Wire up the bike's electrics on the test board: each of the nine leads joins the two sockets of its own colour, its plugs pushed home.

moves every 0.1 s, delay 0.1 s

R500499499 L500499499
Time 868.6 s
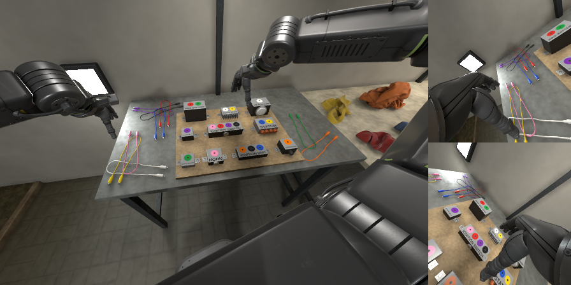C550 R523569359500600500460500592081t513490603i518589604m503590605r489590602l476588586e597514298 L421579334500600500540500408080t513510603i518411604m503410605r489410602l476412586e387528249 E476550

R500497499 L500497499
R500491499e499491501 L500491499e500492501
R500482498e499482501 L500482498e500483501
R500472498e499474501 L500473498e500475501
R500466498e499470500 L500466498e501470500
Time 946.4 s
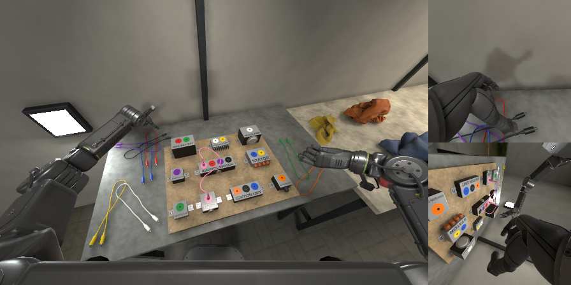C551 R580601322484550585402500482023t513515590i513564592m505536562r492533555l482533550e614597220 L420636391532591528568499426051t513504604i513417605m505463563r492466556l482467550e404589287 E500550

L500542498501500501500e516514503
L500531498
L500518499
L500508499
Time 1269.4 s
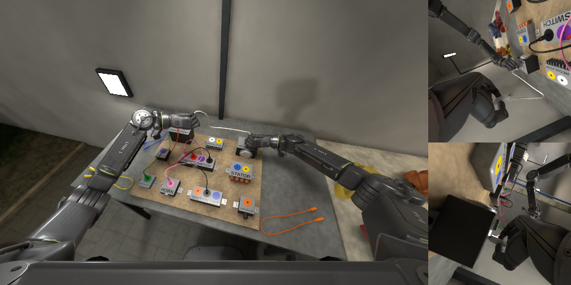C551 R542635367454538581412492454000t513531590i515549591m505538553r492536547l482535543e604590279 L481601365548537579413507550001t515471590i515452591m505463553r491465547l482465543e411605279 E500550

hold
R501505499
hold
hold
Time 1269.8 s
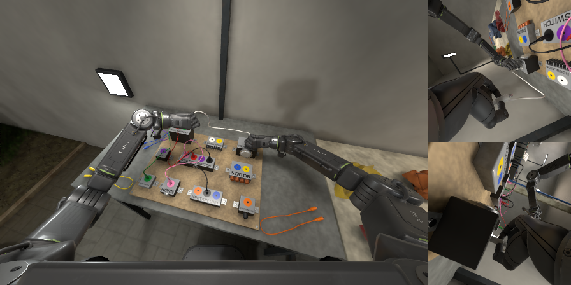C551 R542635368454538581412492454000t513531589i515549591m505538553r492536547l482535543e603590279 L481601365548537579413507550001t515471590i515452591m505463553r491465547l482465543e411605279 E500550

R500502499t506520486i505479485m500500499l500501500
R500499499t506516490i504483489
R500497499t506512493i503487492
R500496499t505509495i502490495
R500495499t503507496i501492496
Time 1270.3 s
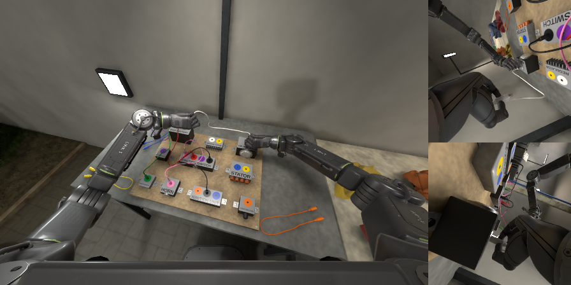C551 R542634367455538580412492454000t514530590i515549591m506538552r492537547l481536542e604590278 L481601365548537579413507550001t515471590i515452591m505463553r491465547l482465543e411605279 E500550

R500494499t502506497i501493497
Rt502505498i501494498
Rt501505498i501495498
Ri501496498
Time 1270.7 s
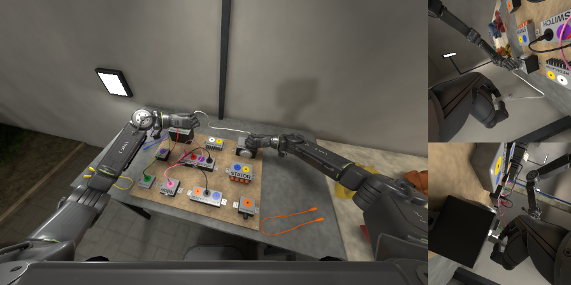C551 R542634367454538580412492454001t517529590i515549592m506538552r492537547l481536542e604589278 L481601365548537579413507550001t515471590i515452591m505463553r491465547l482465543e411605278 E500550

Rt500504498m500500501
Rt499504498r500499501l501499501
hold
Rt499502499i500498499 L501501501500501500500
Rt500501500i500500501m500500499r500501499l500501499 L504503504500502501500
R501496496t500499500i500501500r500501499l500501499 L509509508499503502500
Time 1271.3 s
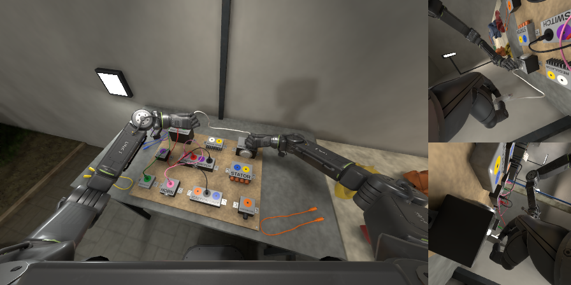C551 R542633367454538581412492454002t517529591i515549592m505538553r492536548l482535543e604589278 L481602365549537579414507550001t515471590i515452591m505463553r491465547l482465543e412605279 E500550

R504492492t500498500i500502500 L514519512499503503500
R510486486499503499500t500498499i500502499 L520529516499503503500
R517479481499506498500t499496500i499505500m500500502r500499501l500499501e526479482 L524539519499503503500
R525474480498511497500t498491500i499509500m500499505r500500503l500499503e532471476 L527544520499503504500
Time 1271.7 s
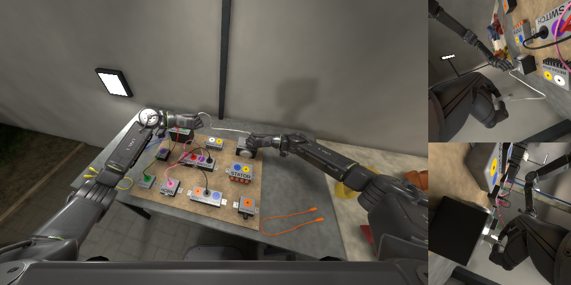C551 R544630364456538581411492456005t517527591i515551592m506538552r492536547l482536542e609586274 L486609370550540577415505553001t515471590i515452591m505463553r491465547l482465543e419605283 E500550

R533472483497514496500t497487501i498513500m500500506r500499504l501497504e532467473 L527547520499503504500
R538473487495517495500t497485501i498515499m500500505r500497504l500498504e528468474 L525546518499503504500
R540475491495518495500t497490500m500500505r500498504l500499502e523468477 L521543515499503504500
R536478494495518495500r500499504l500500501e518471481 L516537512499503503500
